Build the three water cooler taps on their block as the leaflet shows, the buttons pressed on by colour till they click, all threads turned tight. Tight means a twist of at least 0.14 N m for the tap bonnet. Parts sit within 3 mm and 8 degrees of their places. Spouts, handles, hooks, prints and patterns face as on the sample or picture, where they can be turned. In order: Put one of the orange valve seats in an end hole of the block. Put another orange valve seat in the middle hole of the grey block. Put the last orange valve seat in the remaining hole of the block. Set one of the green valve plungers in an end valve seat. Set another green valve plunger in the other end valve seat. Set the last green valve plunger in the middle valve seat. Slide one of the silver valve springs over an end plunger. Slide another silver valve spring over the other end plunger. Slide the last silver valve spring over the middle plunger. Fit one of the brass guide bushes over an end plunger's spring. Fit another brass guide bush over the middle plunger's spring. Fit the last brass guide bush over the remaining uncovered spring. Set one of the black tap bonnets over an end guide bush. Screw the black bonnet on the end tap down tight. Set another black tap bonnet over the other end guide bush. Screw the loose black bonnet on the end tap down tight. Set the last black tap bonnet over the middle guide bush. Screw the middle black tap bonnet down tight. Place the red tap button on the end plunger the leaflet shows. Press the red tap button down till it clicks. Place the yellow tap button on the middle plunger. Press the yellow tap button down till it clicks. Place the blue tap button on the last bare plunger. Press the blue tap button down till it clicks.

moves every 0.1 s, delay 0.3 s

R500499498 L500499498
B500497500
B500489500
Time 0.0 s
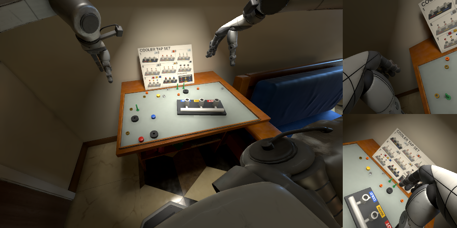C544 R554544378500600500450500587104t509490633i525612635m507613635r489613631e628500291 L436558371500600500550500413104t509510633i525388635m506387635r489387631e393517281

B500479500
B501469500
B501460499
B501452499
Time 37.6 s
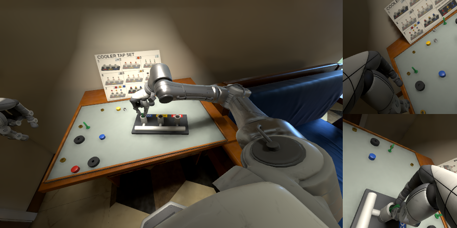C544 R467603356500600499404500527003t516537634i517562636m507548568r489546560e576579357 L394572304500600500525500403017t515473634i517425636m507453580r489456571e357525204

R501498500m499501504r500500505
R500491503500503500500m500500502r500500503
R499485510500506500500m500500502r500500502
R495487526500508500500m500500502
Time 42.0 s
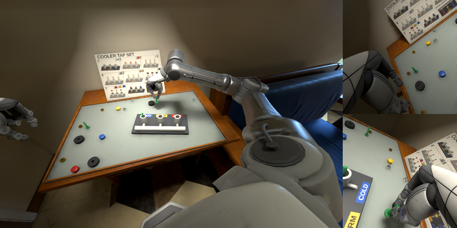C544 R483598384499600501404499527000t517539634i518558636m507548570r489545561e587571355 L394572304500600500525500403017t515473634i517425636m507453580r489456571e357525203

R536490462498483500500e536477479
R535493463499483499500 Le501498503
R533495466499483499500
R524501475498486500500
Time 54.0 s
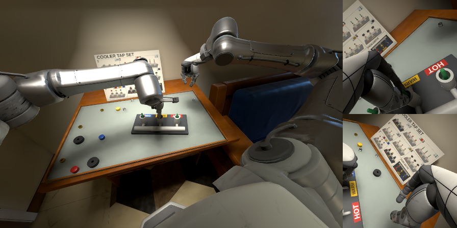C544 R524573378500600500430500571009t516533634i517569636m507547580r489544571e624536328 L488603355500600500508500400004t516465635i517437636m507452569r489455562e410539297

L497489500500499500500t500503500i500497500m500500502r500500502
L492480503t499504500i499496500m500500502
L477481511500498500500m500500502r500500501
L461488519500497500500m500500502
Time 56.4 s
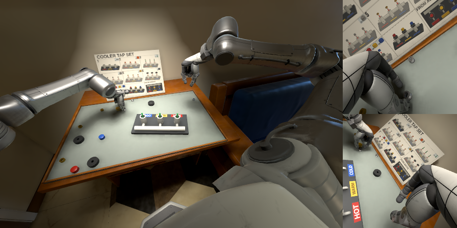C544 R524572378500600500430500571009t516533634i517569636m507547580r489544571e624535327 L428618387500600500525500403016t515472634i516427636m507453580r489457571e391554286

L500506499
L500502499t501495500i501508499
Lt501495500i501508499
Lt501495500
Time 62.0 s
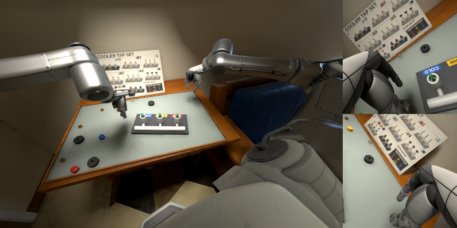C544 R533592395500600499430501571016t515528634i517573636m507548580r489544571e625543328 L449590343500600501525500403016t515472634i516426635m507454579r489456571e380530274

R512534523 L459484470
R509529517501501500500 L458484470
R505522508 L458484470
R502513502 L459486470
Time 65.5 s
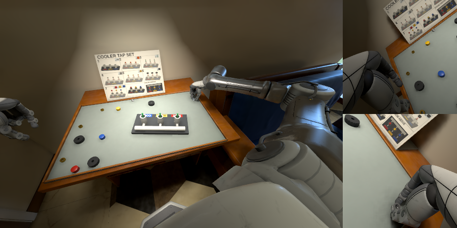C544 R543622414500600500430500572005t516534635i517563637m507548580r489544571e622563333 L394572304500600500525500403016t515472634i516426635m507454579r489456571e357525204

R489475478500486500500t501513497m500500497r500500497
R482473467500483500500t501512497m500500497r500500497
R479474461500481500500
R477475458499480500500t502512496m500500497r500501497
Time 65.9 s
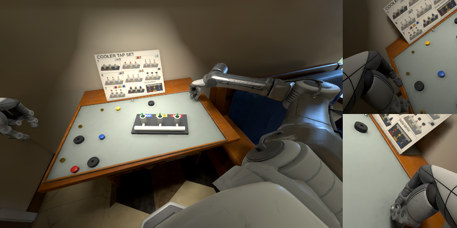C544 R542618411500600500423500564003t516536634i517563636m507547576r489544567e622560332 L394572304500600500525500403016t515472634i516426635m507454579r489456571e357525204

R476477458499481500500
R477478458499481500500t502512496m500500497r500501497e499489501
R476479456499480500500t502512496m500500497r500501498e497491503
R476479456499480500500
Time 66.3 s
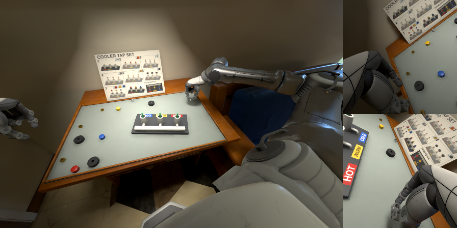C544 R532607395500600501408500540004t516536634i517563636m507548572r489544564e624552331 L394572304500600500525500403016t515472634i516426635m507454579r489456571e357525204

R476481456499481500500t502512497m500501498r500501499
R476482456499481501500
R477485457499481501500
R479488460499481500500
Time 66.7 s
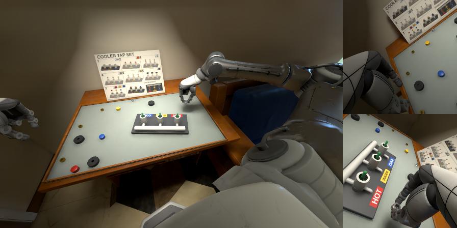C544 R522598376501600501401501512004t516536634i517563636m507548569r489546561e624548331 L394572304500600500525500403016t515472634i516426635m507454579r489456571e357525204

R484496470499483500500
R490503482499487500500
R495504492
R499501497499498501500
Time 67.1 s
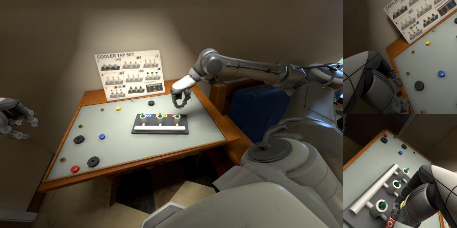C544 R513593359500600501401500483004t516535634i517562636m507549568r489546561e620550335 L394572304500600500525500403016t515472634i516426635m507454579r489456571e357525204

hold
R501499499500500500500
R500500499
R500506499
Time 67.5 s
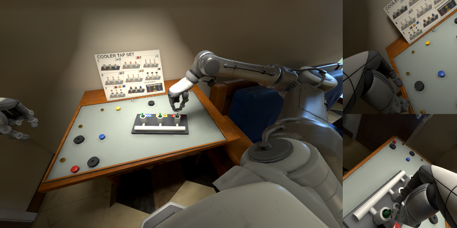C544 R511594355500600500403500475004t516535634i517562636m507549568r489546561e617553338 L394572304500600500525500403016t515472634i516426635m507454579r489456571e357525204

R500511498
R501511498
R501509499
R500511499
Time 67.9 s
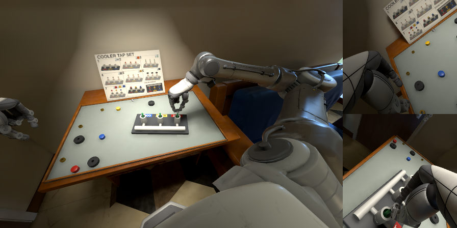C544 R511596356500600500403500475004t516535634i517562636m507549568r489546561e618553338 L394572304500600500525500403016t515472634i516426635m507454579r489456571e357525204

R500513500t502510497i501491497
R500511500t500503499i500497499
R500507499t500499500i500501500
hold
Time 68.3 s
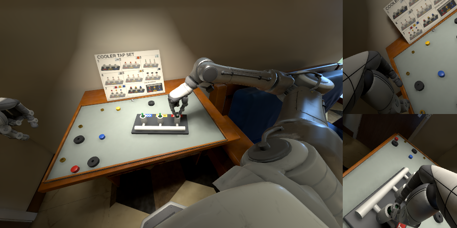C544 R511602355500600499403500475004t516535634i517563636m507549568r489546561e618556337 L394572304500600500525500403016t515472634i516426635m507454579r489456571e357525204

R501501499t500499500i500501500
hold
Rt500497500i500503500
R500499499t499494500i499508499m500499503r500499503
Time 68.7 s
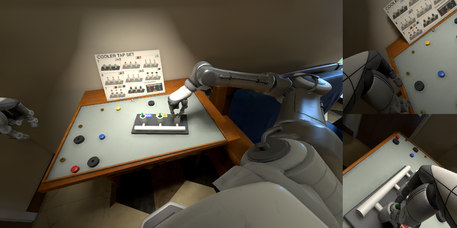C544 R511604355500600500403500475007t516534635i517564636m507549568r489546561e618558337 L394572304500600500525500403016t515472634i516426635m507454579r489456571e357525204

Rt499493500i499511499m500499504r500499506
Rt499496500i499507499m500499508r500499506
Rt500499500i500502500m500500505r500499506
R500497499t500501500i500499500m500501504r500499505
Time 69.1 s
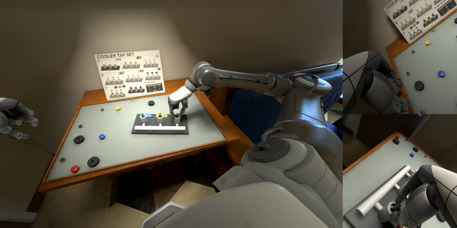C544 R511605356500600500403500475013t515529635i517569636m507548570r489545562e618558337 L394572304500600500525500403016t515472634i516426635m507454579r489456571e357525204

R499489500500501500500m500500502
R495482503500503500500m499500502
R481485513500504500500m499500502
R466494524500504500500m500500502
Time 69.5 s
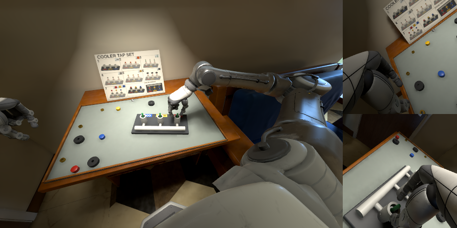C544 R511604356500600500403500475018t515527635i517574635m507548576r489544570e618558337 L394572304500600500525500403016t515472634i516426635m507454579r489456571e357525204

R459501530500505500500m500500502
R457504530501505500500
R457505529501505500500m500500502
R457505529501505501500
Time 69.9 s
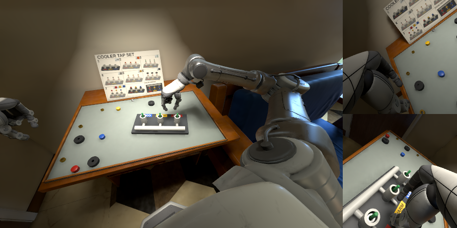C544 R500599363500600499402500481017t515528635i517574635m507548578r489544571e609561344 L394572304500600500525500403016t515472634i516426635m507454579r489456571e357525204

R458507530501505501500
R458508531502505501500
R458509531502506500500
R458509530501506500500
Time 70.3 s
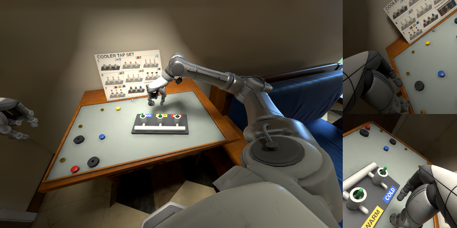C544 R482602376500600498401500488017t515528635i517574635m507547580r489544571e590569354 L395572304500600500525500403016t515472634i516426635m507454579r489456571e357525204

R458509530501505501500
R458510530502505501500e451501506
R459512530502505501500
R460512530502505501500
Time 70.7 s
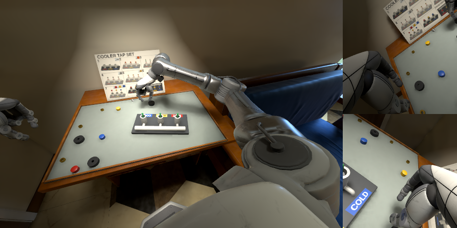C544 R463606390501600498400501496017t515528635i517574635m507547580r489544571e569573360 L395572304500600500525500403016t515472634i516426635m507454579r489456571e357525204

R461514529502506501500
R465515526502506500500
R476515518502505500500
R488514510502503501500
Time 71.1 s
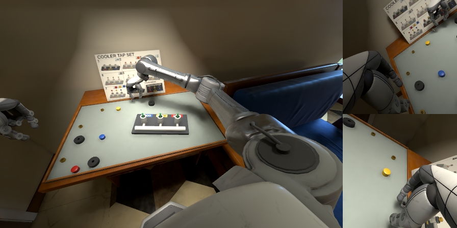C544 R445612403500600498400500503017t515528635i517574635m507547580r489544571e547573361 L395573304500600500525500403016t515472634i516426635m507454579r489456571e357525204

R497509504
hold
hold
hold
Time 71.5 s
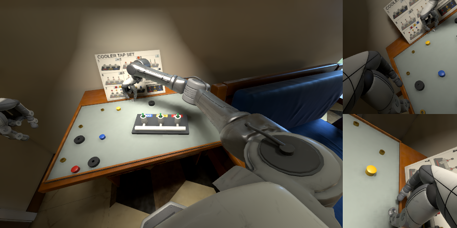C544 R435618410500600499400501509017t515528635i517574635m507547580r489544571e532573359 L395573304500600500525500403016t515472634i516426635m507454579r489456571e358525204

hold
hold
R502499500
hold
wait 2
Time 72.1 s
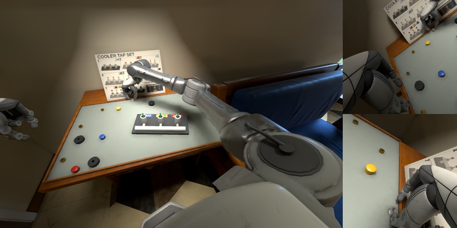C544 R435619410500600500400500509017t515528635i517574635m507547580r489544571e532574359 L395573304500600500525500403016t515472634i516426635m507454579r489456571e358525204

R503504500
R504509500t501503500i500498500
R503510499t501506500i500495500
R501506499
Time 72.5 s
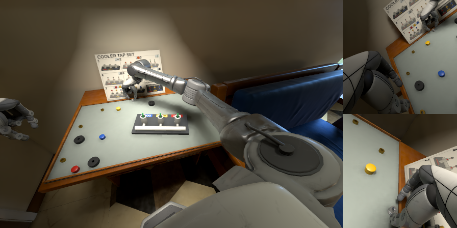C544 R435619410500600500400500509017t515528635i517574635m507547580r489544571e532574359 L395573304500600500525500403016t515472634i516426635m507454579r489456571e358525204

R501502499t501505500i500495500
Rt501505500i500495500
Rt501505500i500495500
Rt501505500i501494500
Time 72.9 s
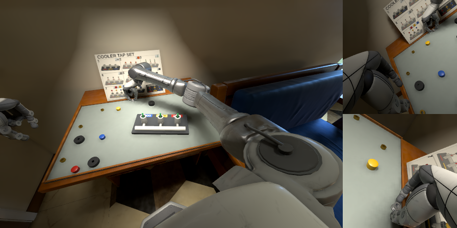C544 R436623410500600500400500509010t516533635i517570636m507547580r489544571e532576358 L395572304500600500525500403016t515472634i516426635m507454579r489456571e357525204

Rt500502499i500496499
Rt500506498i501492498m500500498r500500499
R502499499t501510496i502489496m500500496r500500497
R504492496t501512496i502488496
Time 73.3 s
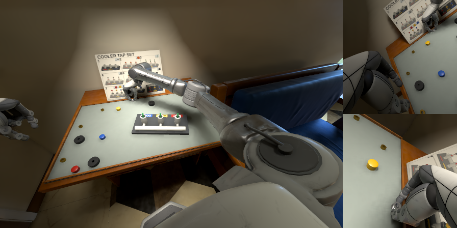C544 R436622411500600500400500509004t516536635i517567637m507547580r489544571e532576359 L395573304500600500525500403016t515472634i516426635m507454579r489456571e358525204

R509483492500499500500t501509497i502490496m500500497r500500497
R518477483500498500500t500506498i500494498m500500497r500500497
R526476474500497500500t500505499i500495499m500500497r500500497e537495506
R532477468499497500500t501507498i501494498m500500497r500500497
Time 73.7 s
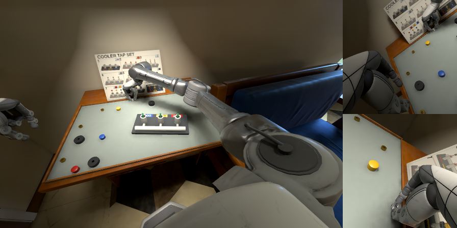C544 R437620409500600500400500509003t516537634i517565636m507548577r489544568e533576359 L395573304500600500525500403016t515472634i516426635m507454579r489456571e358525204

R534478466499497500500t500508498i501492498m500500497r500501497
R534480466499497500500t501509497i502491497m500500497r500501497
R534481465499497500500t501510497i502490497m500500497
R534482465499497500500t501511497i502489497m500500497r500501498
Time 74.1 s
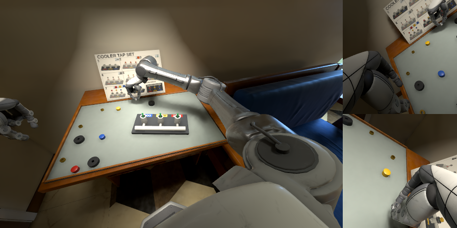C544 R448610398500600501400500505004t516537634i517565635m507548573r489544564e549574361 L395572304500600500525500403016t515472634i516426635m507454579r489456571e357525204

R534482465498497500500t501511497m500500497
R535483464498497499500t501511497i501489496m500501498r500501499
R535483464499497499500t501511497
R534484465499497500500
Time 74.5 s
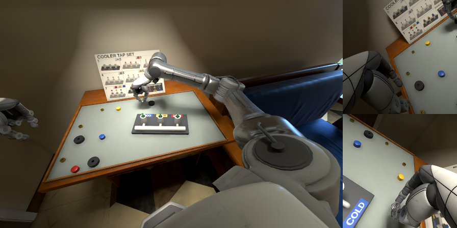C544 R463603383499600501400499501003t516537634i517565636m507548570r489545561e568573360 L395572304500600500525500403016t515472634i516426635m507454579r489456571e357525204

R534485464498497500500
R534488465499497499500
R531491469499497499500
R522498477498497500500
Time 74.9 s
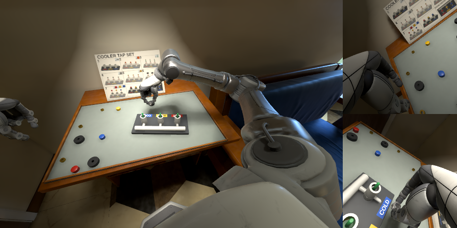C544 R477596368499600501400499497004t516537634i517565635m507549568r489546561e584569356 L395572304500600500525500403016t515472634i516426635m507454579r489456571e357525204

R513504486
R506504494
hold
R500499499
